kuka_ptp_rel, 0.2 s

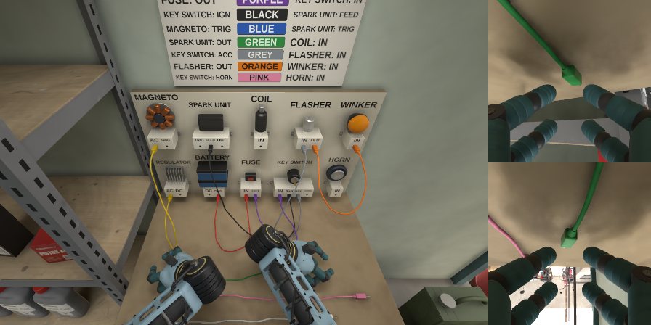R joints 11 -7 -27 80 -49 -109 12, 432 -211 865, 7 -75 -66, 100 9 -1, 23, tips 19 -19 131, 19 20 132, -19 20 131, -19 -19 131. L joints 7 17 -46 101 -32 -103 6, 430 219 864, 41 63 -66, -84 55 0, 23, tips 19 19 131, 19 -20 131, -19 -19 131, -19 19 131. Torso joints 792. Base. Head 0 41. Camera 137 1 1500, 75 0 -66, 0 -100 0

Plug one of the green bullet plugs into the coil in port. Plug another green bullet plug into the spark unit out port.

R: PTP_REL {A1 0.35, A2 -0.07, A3 -0.44, A4 -3.25, A5 -0.88, A6 1.16, A7 2.13}
R: GRIP(23.0)
L: PTP_REL {A1 0.04, A2 -0.51, A3 -0.74, A4 -2.65, A5 -1.37, A6 1.01, A7 1.57}
L: GRIP(22.5)
